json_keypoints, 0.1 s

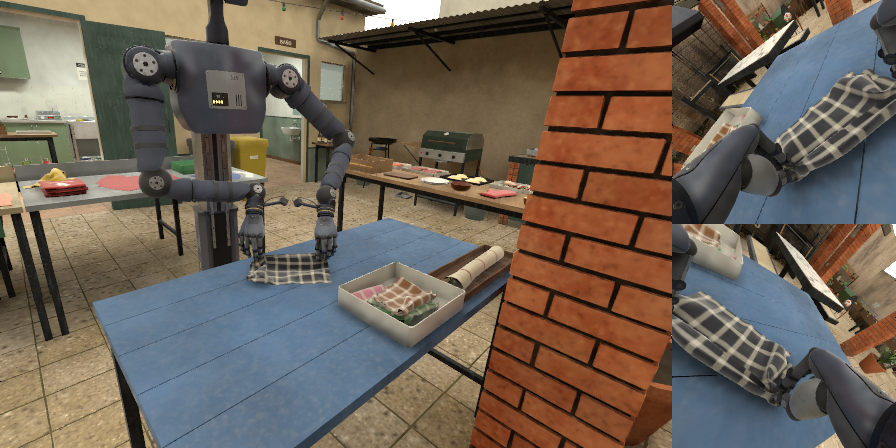R 274 26 48, 5 -4 -100, 89 -46 6, 0, tips 16 41 123, 22 48 125, 8 51 126, -13 46 122, -28 49 109. L 381 208 46, 7 -4 -100, -84 54 -8, 0, tips 14 -37 125, 22 -50 125, 2 -48 126, -13 -47 122, -27 -49 109. Base. Camera 1284 -370 529, -77 55 -32, 56 82 4
{"right": {"points": [267.9, 29.9, 167.7, 265.5, 30.2, 47.3, 283.3, 21.1, 48.6], "thumb": [15.7, 41.5, 123.2], "index": [21.8, 48.5, 125.1], "middle": [7.6, 50.9, 126.0], "ring": [-12.9, 46.5, 121.7], "little": [-27.8, 49.3, 109.1]}, "left": {"points": [372.6, 213.2, 165.4, 372.9, 213.3, 45.0, 389.6, 202.5, 46.7], "thumb": [14.1, -37.4, 124.9], "index": [22.2, -49.6, 125.5], "middle": [2.5, -48.2, 125.8], "ring": [-12.6, -47.0, 121.6], "little": [-27.4, -48.6, 108.9]}, "base": [0.0, 0.0, 0.000]}

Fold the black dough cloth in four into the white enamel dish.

{"right": {"points": [281.4, 23.1, 186.5, 279.3, 22.4, 66.1, 297.1, 13.2, 67.6], "thumb": [20.4, 76.8, 102.6], "index": [18.2, 25.3, 112.9], "middle": [4.7, 37.8, 118.6], "ring": [-12.9, 47.3, 121.7], "little": [-27.6, 50.0, 109.1]}, "left": {"points": [385.2, 205.7, 184.3, 385.7, 205.8, 63.9, 402.4, 194.9, 65.6], "thumb": [21.0, -80.2, 100.9], "index": [17.4, -25.5, 112.4], "middle": [5.3, -36.3, 118.9], "ring": [-12.6, -46.9, 121.6], "little": [-27.5, -48.5, 108.9]}, "base": [-0.1, 0.0, 0.000]}
